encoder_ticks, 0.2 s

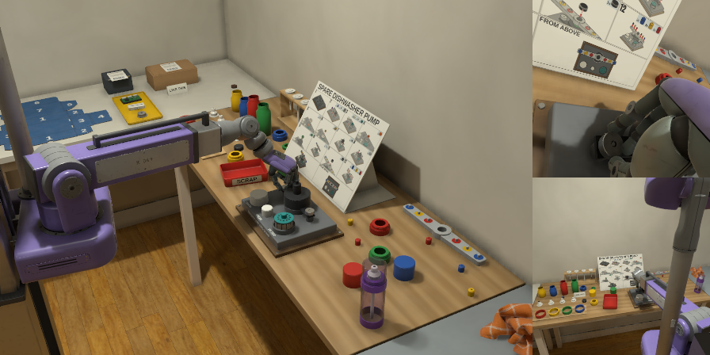R joints -18 85 58 -28 -60 52, 666 131 918, -1 0 -100, 91 -42 0, 13, tips 8 31 120, 25 67 123, 3 52 118, -7 28 65, -17 31 56. Torso joints 662. Base. Camera 207 -1366 1856, 22 84 -50, 96 -28 -5
1844,3020,58,1728,1364,2636,13,8,31,120,25,67,123,3,52,118,-7,28,65,-17,31,56,662,0,0,2048

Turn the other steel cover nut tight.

1842,3019,60,1731,1366,2633,40,13,20,121,24,79,121,3,80,123,-8,30,72,-18,31,61,662,0,0,2048
